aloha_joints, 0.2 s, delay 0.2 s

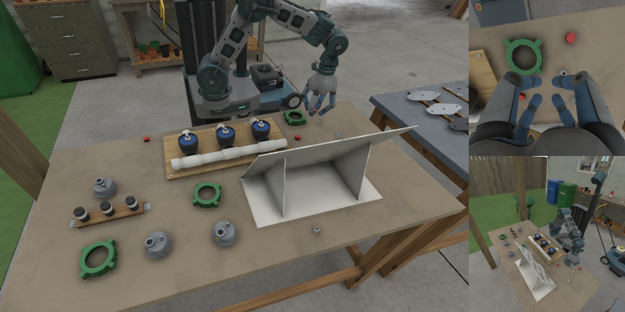R joints 10 -82 23 97 0 60 35, 347 350 86, -1 -1 -100, 79 61 -1, 34, tips 0 -26 158, 26 0 157, 0 27 158, -26 0 157. Torso joints 584. Base. Camera 1035 -173 647, -67 18 -72, 27 96 -1
[0.178, -1.430, 0.406, 1.700, -0.007, 1.046, 0.604, 0.21, 0.000, -0.026, 0.158, 0.026, 0.000, 0.157, 0.000, 0.027, 0.158, -0.026, 0.000, 0.157, 0.584, 0.000, 0.000, 0.000]

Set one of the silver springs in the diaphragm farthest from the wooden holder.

[0.081, -1.369, 0.512, 1.606, -0.005, 1.025, 0.636, 0.21, 0.000, -0.026, 0.158, 0.027, 0.000, 0.157, 0.000, 0.027, 0.157, -0.026, 0.000, 0.157, 0.584, 0.000, 0.000, 0.000]
